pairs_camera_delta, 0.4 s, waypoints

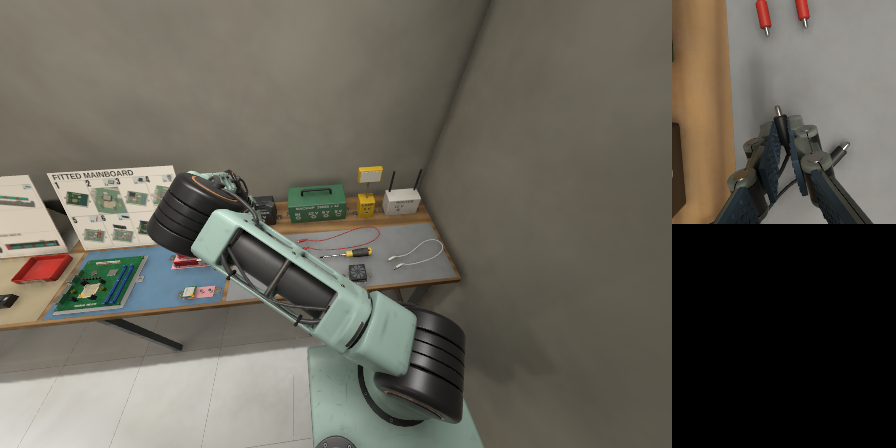R -254 54 844, 19 58 79, 33 72 -61, 10. Camera 751, 0 -64 -77

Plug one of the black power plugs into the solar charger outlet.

position x=+6 y=-10 z=+8 rotation rx=+0.3 ry=-17.0 rz=-19.7 grip=-10
